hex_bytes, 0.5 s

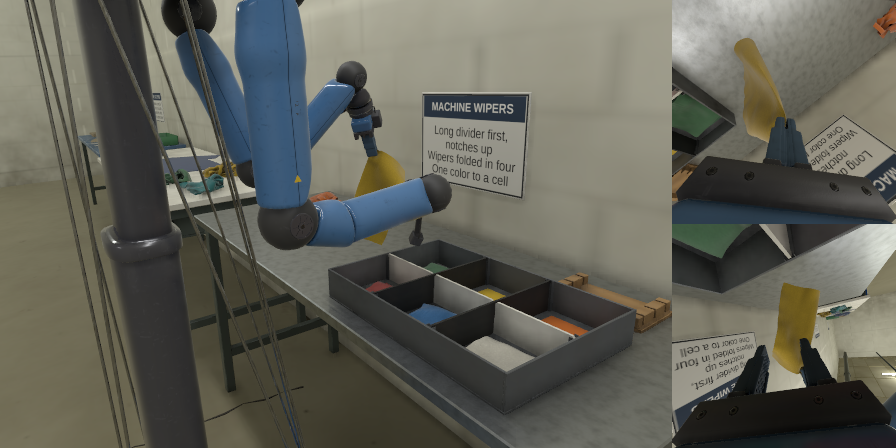R 152 301 1142, -12 34 93, -99 0 -13, 44. L 89 196 1335, 23 87 43, 14 -46 87, 2. Base. Camera 512, -1 29 96, 100 5 0

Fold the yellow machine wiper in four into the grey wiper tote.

7E77E58467697D97CEB9582D80F7E0885682AEFFFF800800800
